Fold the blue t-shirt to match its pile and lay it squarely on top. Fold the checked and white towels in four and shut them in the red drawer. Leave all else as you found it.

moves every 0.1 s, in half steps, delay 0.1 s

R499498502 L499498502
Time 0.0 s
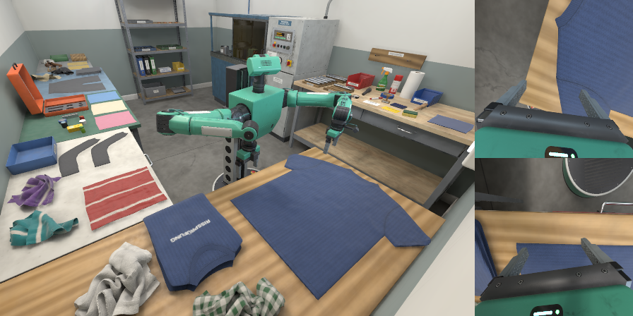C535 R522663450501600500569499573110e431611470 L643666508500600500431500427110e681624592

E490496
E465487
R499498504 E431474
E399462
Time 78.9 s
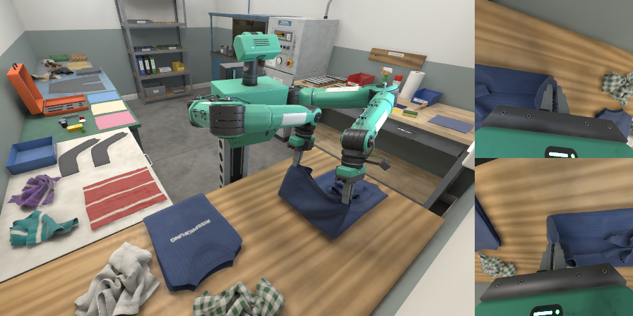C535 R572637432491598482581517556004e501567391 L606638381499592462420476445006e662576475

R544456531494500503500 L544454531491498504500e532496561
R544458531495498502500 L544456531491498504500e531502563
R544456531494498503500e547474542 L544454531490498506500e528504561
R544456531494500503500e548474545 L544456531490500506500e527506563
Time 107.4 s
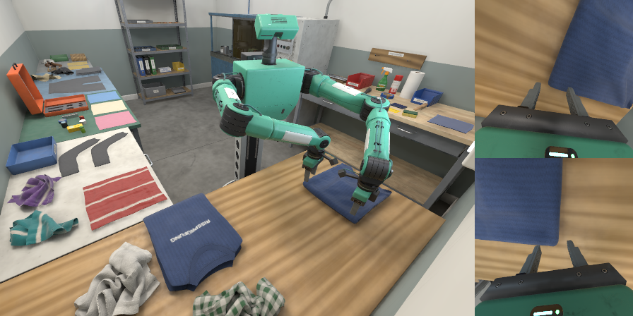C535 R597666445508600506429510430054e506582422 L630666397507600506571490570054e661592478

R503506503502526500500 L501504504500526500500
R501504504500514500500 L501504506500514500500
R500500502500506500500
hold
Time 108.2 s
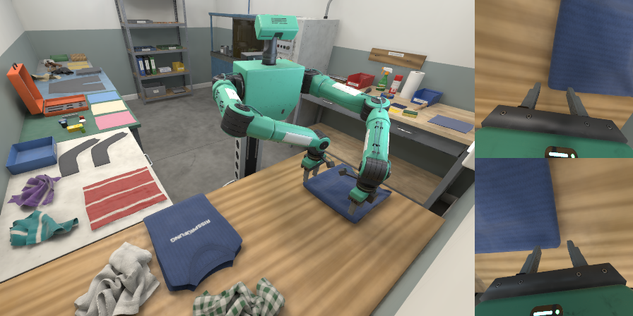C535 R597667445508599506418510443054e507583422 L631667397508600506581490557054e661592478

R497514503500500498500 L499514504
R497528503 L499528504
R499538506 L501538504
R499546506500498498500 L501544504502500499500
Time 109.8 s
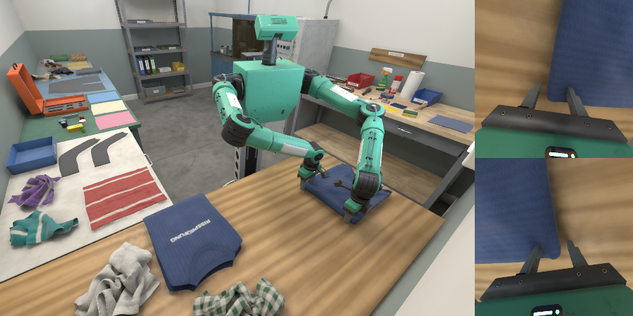C535 R597682447510599507419512443054e508592422 L631682398510599507581487557054e658599477

R498504501 L501504502
R500504502 L501504504
R500504502 L499506504
R500504502 L500506502
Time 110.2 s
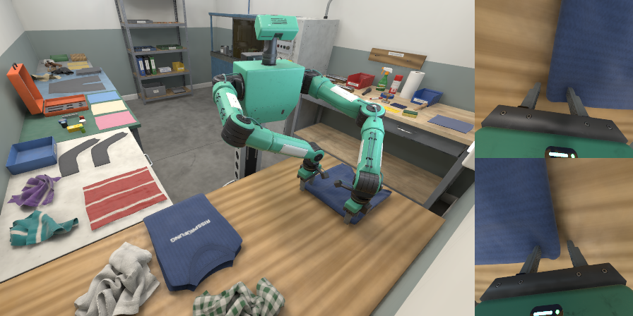C535 R597683447510599507419512443054e508593422 L631683398510599507581488557054e659600477

R500504502 L500506502
R500504502 L500504502
R500504502 L500504502
hold
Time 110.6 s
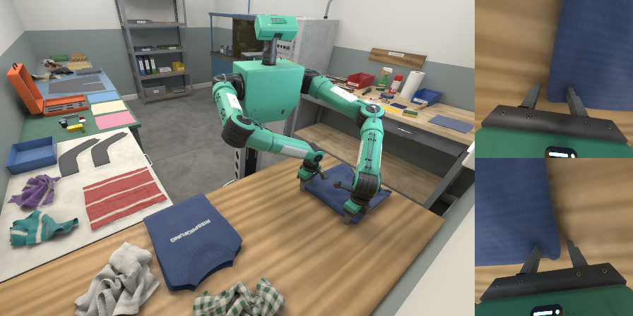C535 R597684447510599507419513443054e508594422 L631684398510599507581488557054e658601477

hold
R500502502 L501504502
hold
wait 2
R500502502500500500492 L499504504500500500493
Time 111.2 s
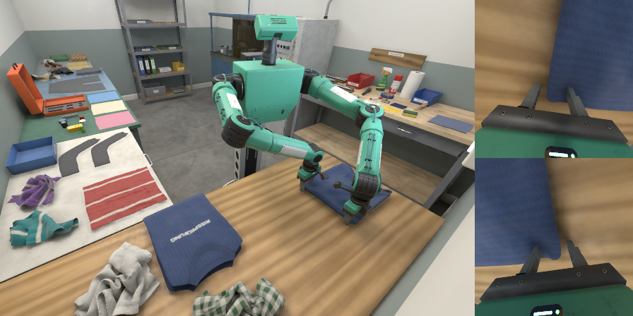C535 R597684447511599507419513443054e508594422 L631685398510599507581488557054e658601477

R501502502 L501502504
R503502505500500502485 L501502504500500502491
L503504505
R501504502500500502492 L503504505500500502491
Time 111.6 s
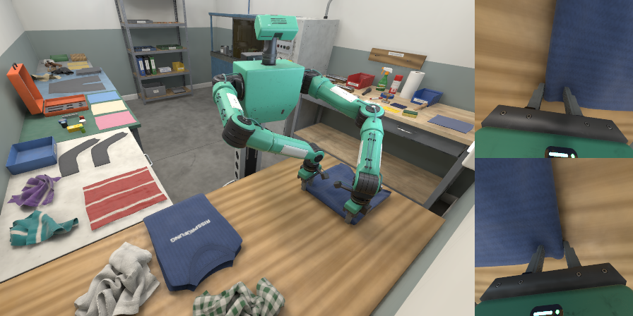C535 R598684447510599507419513443039e509594422 L632684399510599507581488557038e658601477

R503504505500500500500 L503504505
R503504505500500500490 L501504504500502500492
R503504505 L503504505
R503504505500500502490 L503506505500500502490
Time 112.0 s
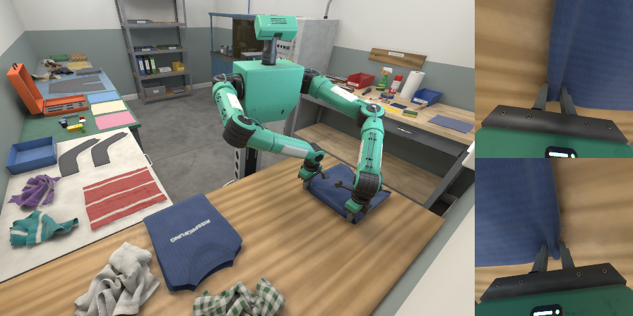C535 R598684448511599507419513443024e509594423 L633684399511599507582487557024e659601478

R504504507 L505504505
R503506505500500502492 L504506507500500500491
R503506505500500500500 L506504508500500500500
R503504505500500500495 L506504508500500500494
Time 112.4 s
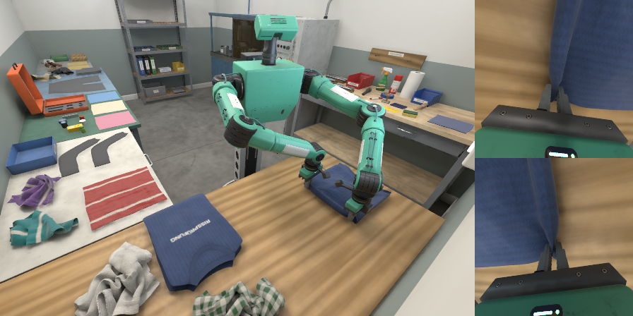C535 R599684448510599507419512443010e510594423 L633684400510599506582488557012e660601478

R504504507500500500495 L507504506500500500494
R504504507 L507506506500500500495
R503504507 L507506506500500500495
L505506505
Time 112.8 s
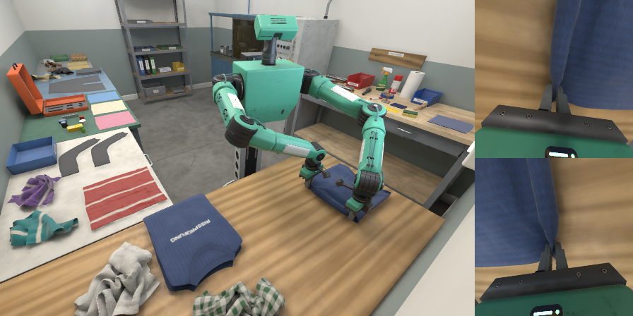C535 R600684449511599507419512443008e511594423 L634684400510599506582488557008e661600479

hold
L501504502
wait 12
R501502504 L501504502
R503492505 L503492503500498500500
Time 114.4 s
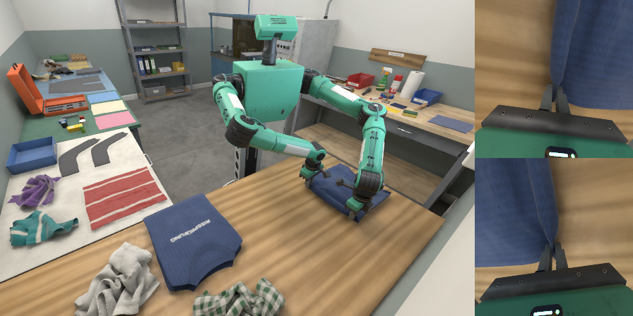C535 R600684449511599507419512443008e511594423 L634684401510599506582488556008e662600479

R504476507 L505476503
R508456510 L509458506
R511440513502500500500 L510442509502500500500
R515434514 L516432512e517464508
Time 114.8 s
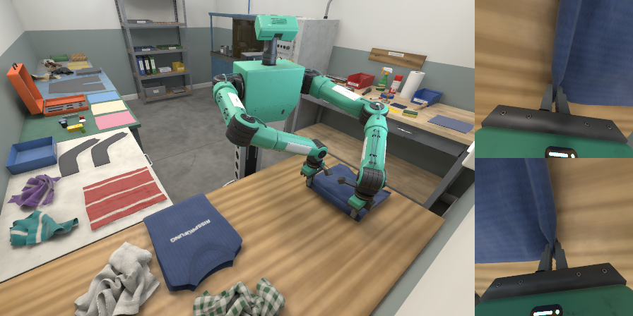C535 R601679450510599507419512443008e512592423 L636680401510599507581488557007e664598480

R519434517 L517432516500500498500e518462510
R521436517 L521434517e520466511
R521436517 L521436517e518466510
R521438515 L521438517
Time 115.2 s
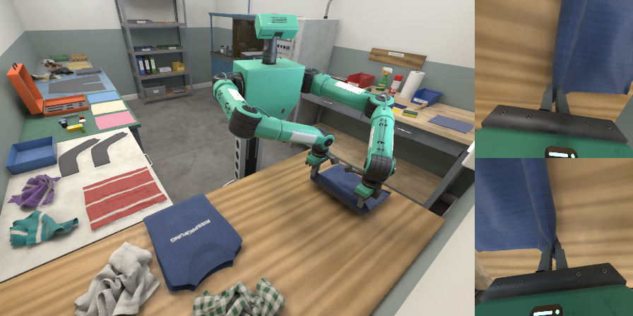C535 R605666453510599507419513443008e514584423 L639666404510599507581487557007e669590483

R521434515500500498500 L519434515
R519438517 L521438517502500499500
R519438517 L519436517
R519436515 L519436515
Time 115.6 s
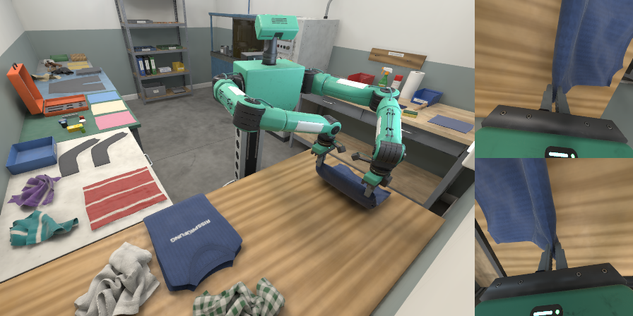C535 R610653456511599508419513443008e517578425 L644653407511599507581487557007e674583487

R519436515 L517436514
R517436516500500502500 L517436516500500502500e514470518
R517436516 L517434516497498503500e516468520
R515436516497500503500 L517434516497498503500
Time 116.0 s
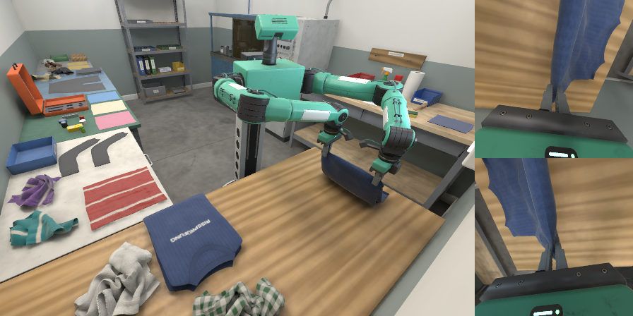C535 R614640459510599508419513443008e521571426 L648640410510599508581487557007e677577491

R515436516497500503500 L515436516497500503500
R515436514497500503500 L513436513
R515434514497500503500 L515436516497500503500
R515436514497500503500 L515434514497500503500
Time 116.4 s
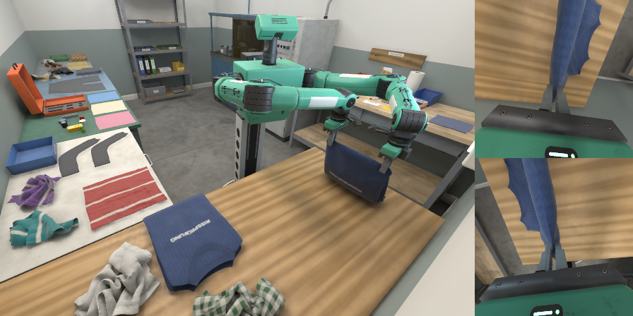C535 R618627462508600506419510443008e525564430 L652627413508600506581491557007e681571496

R515434516497500503500 L515434516497500503500e507474514
R513436515497500503500 L511436515497500503500e505472514
R509434512497500503500 L509434512497500503500e503474513
R504434511497500505500 L504432511497500505500e502478511
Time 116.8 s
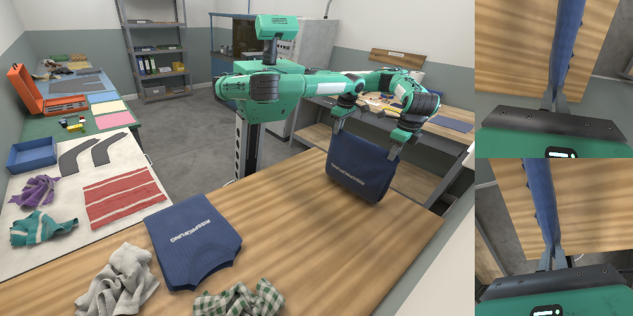C535 R621614464505600504418506443008e530556434 L655614416505600503582494557007e684566501

R500432508494500507500 L500432508496500507500e500480508
R496430507494500509500 L496430507494500509500e501480506
R494430507494500509500 L494432507494500509500e500480508
R494432507494500509500 L492430506494500509500
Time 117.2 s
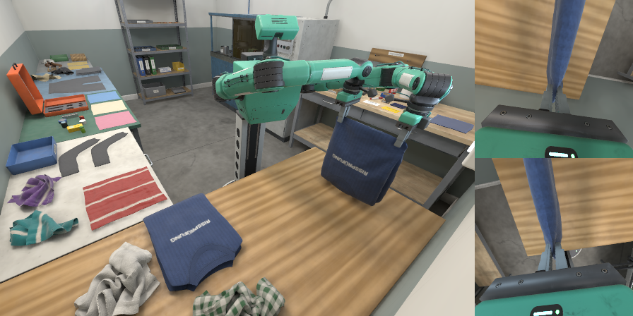C535 R622600466500600500418500442008e533548439 L656600417500600500582500557007e685561504

R492434506494500509500 L492434506494498507500
R495444505494500507500 L492444506494498507500
R495458505497500505500 L495460505497500505500
R495478503 L497478503
